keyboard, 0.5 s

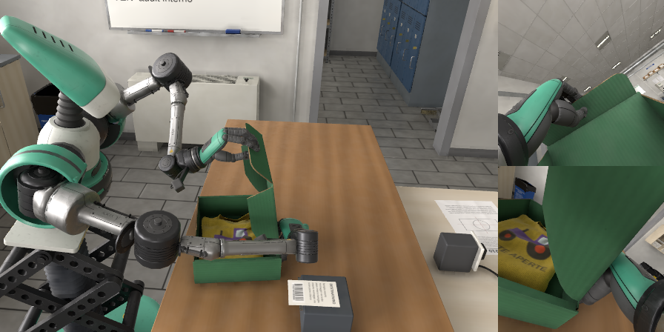R 95 747 876, -14 92 36, 2 -36 93, 63, tips 15 8 124, 21 86 126, 4 86 125, -12 87 122, -28 89 109. L 15 478 920, 98 21 0, -21 98 4, 0, tips 17 -43 122, 21 -57 125, 4 -57 125, -13 -56 122, -27 -62 110. Base. Camera 1597, 0 49 87, 100 -1 0

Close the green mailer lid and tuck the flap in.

R> thumb 0 -1 1 L> a2 f5 l4
